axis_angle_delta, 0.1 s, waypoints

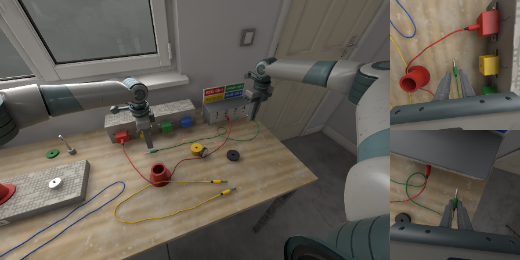R 649 -530 76, 0 1 -100, 12 -99 -1, 12. L 655 -4 66, 0 0 -100, 100 0 0, 24. Base. Camera 134 -31 590, 69 -25 -68, -34 -94 0

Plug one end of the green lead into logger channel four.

right position: 2.4 -1.8 -1.9; rotation: -0.09 -0.03 -1.00 6.5; gripper: 0.0
left position: 0.0 -0.1 -0.1; rotation: -0.41 0.05 -0.91 0.2
base: 0.0 0.0 0.0
